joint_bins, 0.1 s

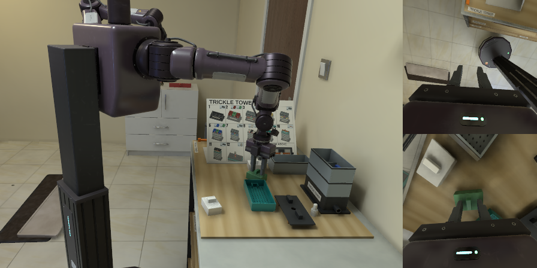R joints 89 51 -118 91 -61 -1 126, 478 -298 52, 0 0 -100, 6 -100 0, 34. L joints 148 57 -131 126 -82 29 117, 383 258 335, 0 0 -100, -55 -83 0, 34. Torso joints 850. Base. Camera -451 -916 584, 66 67 -34, 73 -69 5

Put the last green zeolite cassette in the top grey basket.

128 128 128 128 128 127 129 79 128 128 128 128 128 128 128 79 128 128 128 128
